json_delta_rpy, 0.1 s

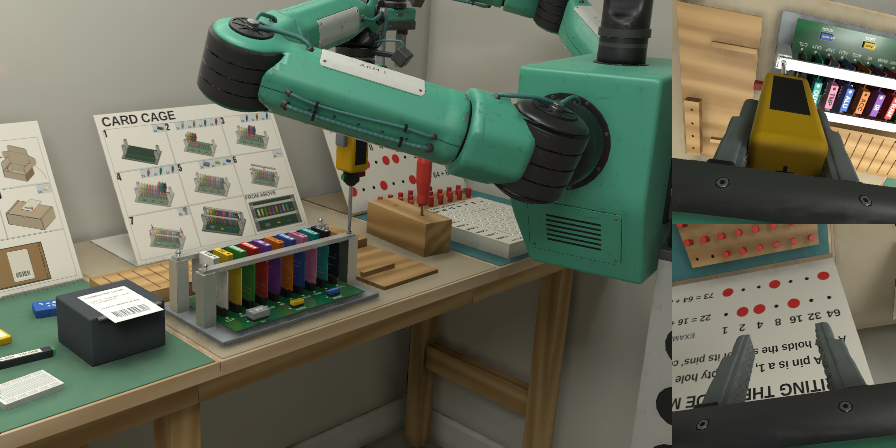R 684 -363 347, 0 0 -100, 21 98 0, 50. L 450 126 275, 0 0 -100, 20 98 0, 42. Base. Camera -333 1298 549, 54 -79 -29, -82 -58 3

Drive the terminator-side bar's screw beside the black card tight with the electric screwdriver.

{"left": {"position": {"x": 0.8, "y": -0.4, "z": 4.5}, "grip": 0.29}}
